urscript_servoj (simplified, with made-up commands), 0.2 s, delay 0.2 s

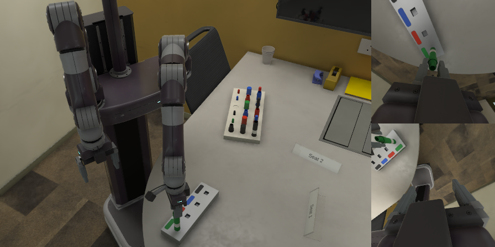R joints 15 4 28 118 0 31 -15, 342 -264 318, 0 0 -100, 0 -100 0, 94. L joints -32 62 20 57 0 42 108, 494 -81 144, 0 0 -100, 97 -24 0, 28. Torso joints 808. Base. Camera 1148 -443 1184, -64 40 -65, 54 84 -1
right: servoj([0.2579, 0.0622, 0.4854, 2.0595, -0.0020, 0.5340, -0.2563])
right: rq_move(0)
left: servoj([-0.5587, 1.0761, 0.3409, 0.9941, -0.0069, 0.7267, 1.8932])
left: rq_move(180)
set_torso([0.808])
set_base([0.000, 0.000, 0.0000])

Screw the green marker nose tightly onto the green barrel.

left: servoj([-0.5581, 1.0797, 0.3397, 0.9872, 0.0003, 0.7347, 2.7886])
set_base([0.000, 0.000, -0.0001])
